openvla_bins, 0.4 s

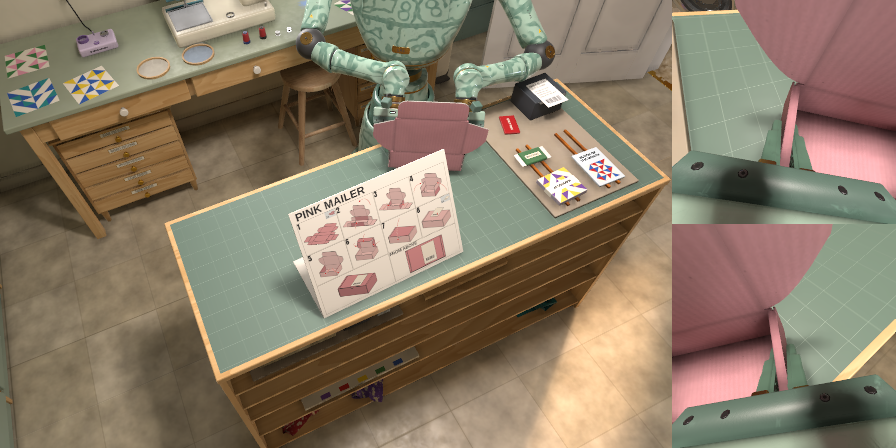R 164 -228 1595, -4 98 22, -99 -6 9, 9. L 373 -216 1578, -5 97 22, -99 -7 9, 9. Base. Camera 1220, -4 -59 -81

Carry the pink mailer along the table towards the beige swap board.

135 134 135 127 127 126 51 135 133 136 127 127 126 51 128 128 128
